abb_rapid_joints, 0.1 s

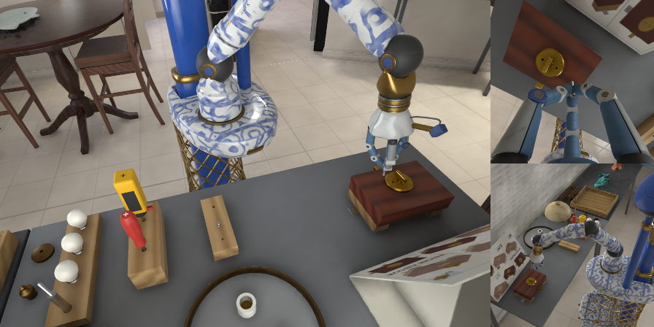R joints -47 35 -33 90 24 53 105, 554 212 164, 14 6 -99, -16 -98 -8, 0, tips 0 -7 145, 8 4 145, -6 3 145. Torso joints 517. Base. Camera 868 -291 649, -67 30 -68, 46 89 -5
MoveAbsJ [-46.6,34.6,-33.5,90.3,24.0,53.0,105.3], vmax, fine, tool0;
g_MoveTo 0.0;
Set_thumb [0.0,-7.4,145.2];
Set_index [7.5,3.6,144.9];
Set_middle [-6.0,3.2,144.8];
Set_torso [516.6];
Set_base [0.0,0.0,0.0];

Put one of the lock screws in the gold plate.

MoveAbsJ [-45.3,45.5,-31.9,71.0,24.7,68.0,113.7], vmax, fine, tool0;
Set_thumb [0.0,1.2,140.6];
Set_index [-3.1,-2.3,138.4];
Set_middle [5.0,-2.9,137.6];
Set_base [-0.1,0.1,0.0];
